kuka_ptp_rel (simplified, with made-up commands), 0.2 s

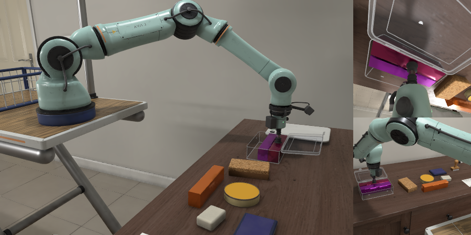R joints -52 72 -32 66 40 53 152, 837 279 40, 0 1 -100, 67 -74 -1, 0. Camera 996 -682 395, -47 84 -27, 88 48 -3

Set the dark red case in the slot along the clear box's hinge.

PTP_REL {A1 0.06, A2 0.15, A3 -0.01, A4 -0.30, A5 -0.10, A6 0.18, A7 0.15}
GRIP(40.0)
